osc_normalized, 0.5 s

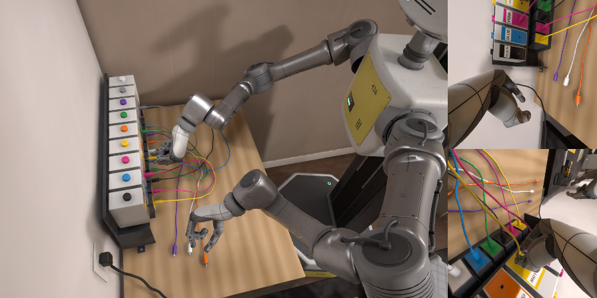R 781 120 155, 86 3 -51, -24 91 -34, 1, tips 17 38 134, 17 62 136, 7 49 68, -11 46 60. L 606 418 175, 17 64 -75, -97 26 0, 12, tips 15 -31 134, 16 -70 136, 6 -47 80, -11 -43 71. Base. Camera 568 691 966, -2 -61 -79, -100 -3 4

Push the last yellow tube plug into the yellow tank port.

[0.028, 0.017, 0.008, -0.002, 0.001, 0.015, 1.00, -0.013, -0.083, 0.045, -0.021, 0.084, 0.047, 0.000, 0.000, 0.000, 0.000, 0.008, -0.004, 0.000, 0.000, 0.000, 0.000, 0.000, 0.000, 0.78, 0.000, 0.000, 0.000, 0.000, 0.000, 0.000, 0.000, 0.000, 0.000, 0.000, 0.000, 0.000, 0.000, 0.000, 0.000]
